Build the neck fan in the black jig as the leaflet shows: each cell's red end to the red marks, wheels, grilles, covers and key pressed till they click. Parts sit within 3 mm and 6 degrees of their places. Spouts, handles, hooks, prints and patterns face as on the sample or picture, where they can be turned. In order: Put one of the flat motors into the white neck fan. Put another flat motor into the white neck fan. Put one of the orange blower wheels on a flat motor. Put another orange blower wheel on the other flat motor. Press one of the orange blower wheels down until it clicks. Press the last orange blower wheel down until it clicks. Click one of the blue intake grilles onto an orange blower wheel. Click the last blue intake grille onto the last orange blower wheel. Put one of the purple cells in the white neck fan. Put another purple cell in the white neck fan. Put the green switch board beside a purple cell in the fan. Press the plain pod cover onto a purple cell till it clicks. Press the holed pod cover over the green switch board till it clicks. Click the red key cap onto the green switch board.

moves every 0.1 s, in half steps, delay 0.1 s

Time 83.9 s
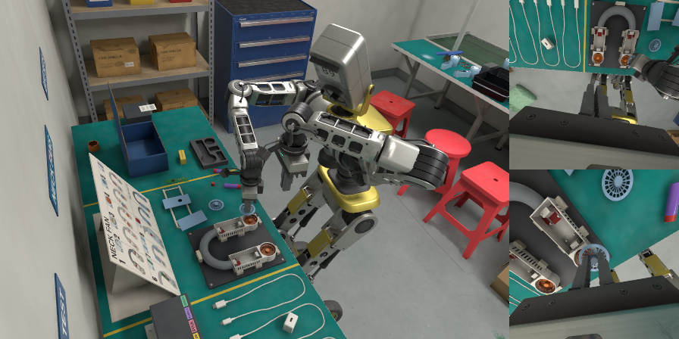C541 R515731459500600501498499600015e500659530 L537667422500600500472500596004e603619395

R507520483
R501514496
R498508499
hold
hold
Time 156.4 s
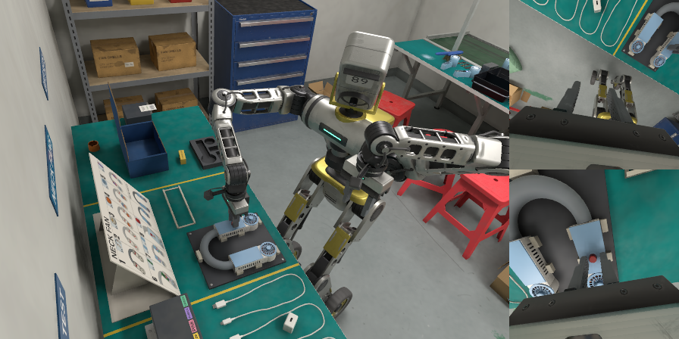C541 R504735449500600500457500590023e488661517 L581667408500600500435500576050e653619409

R506440548500500500514
R509440569
R509444580500500500523
R510446586
R510448583
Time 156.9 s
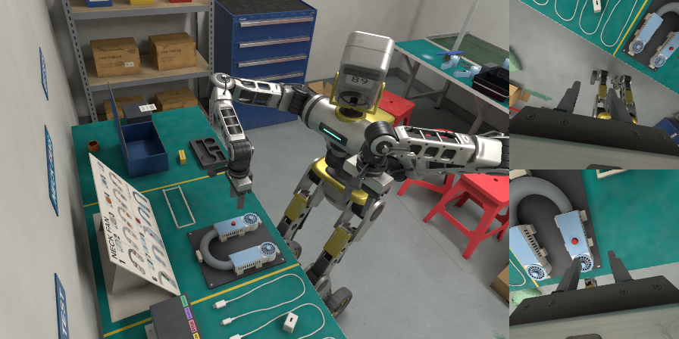C541 R505721463500600500457500590050e485652531 L581667408500600500435500576050e653619409

R509456572
R508466558
R506476542
R503484527
R501492511
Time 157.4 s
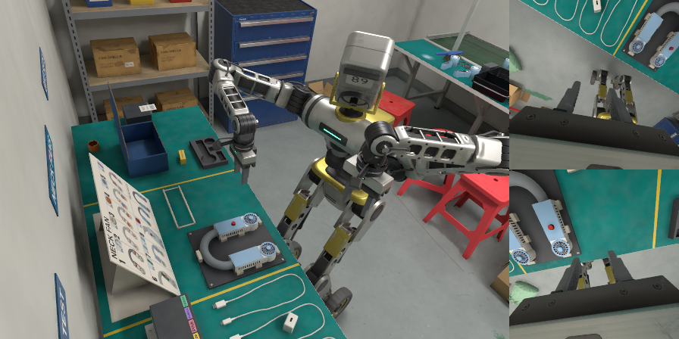C541 R507710480500600500457500590050e485649548 L581667408500600500435500576050e653619409

hold
hold
hold
hold
hold
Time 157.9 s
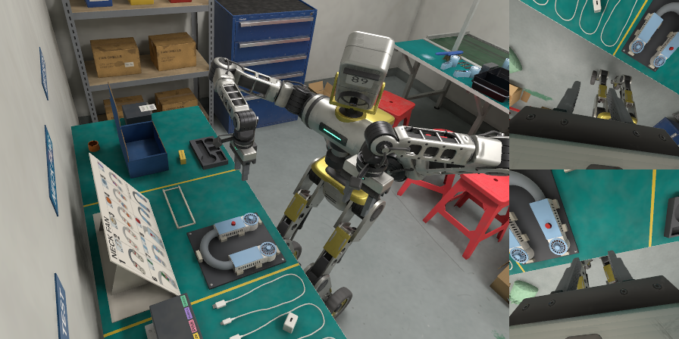C541 R507709482500600500457500590050e485648550 L581667408500600500435500576050e653619409

hold
hold
hold
hold
